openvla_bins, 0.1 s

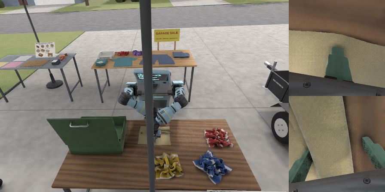R 104 324 1744, 4 83 56, 3 -56 83, 90. L 94 413 1602, 5 84 55, -99 -4 15, 0. Base. Camera 1265, -5 -83 -56

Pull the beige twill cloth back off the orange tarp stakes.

128 128 128 128 128 128 208 128 129 129 128 128 128 1 128 128 128
